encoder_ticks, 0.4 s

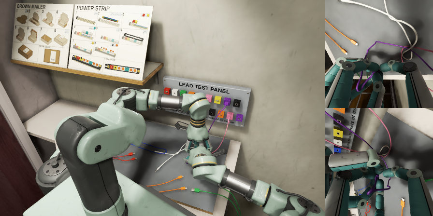R joints 67 18 -86 117 44 -86 -75, 527 91 103, 68 47 -57, -57 -14 -81, 16, tips 0 -16 132, 17 8 134, -10 9 131. L joints 92 24 -95 86 -115 102 68, 533 95 98, -7 -6 -100, 79 61 -9, 7, tips 0 11 133, 10 -3 131, -13 -6 133. Torso joints 326. Base. Camera -78 -221 799, 65 52 -56, 60 -80 -6
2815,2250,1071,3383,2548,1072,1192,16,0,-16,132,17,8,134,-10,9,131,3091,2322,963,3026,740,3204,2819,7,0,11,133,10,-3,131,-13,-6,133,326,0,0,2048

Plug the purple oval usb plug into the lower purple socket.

2830,2252,1052,3384,2541,1083,1152,18,0,-17,132,18,9,134,-11,9,131,3091,2322,963,3026,740,3204,2819,0,0,8,130,3,-2,126,-6,-3,129,326,0,0,2048
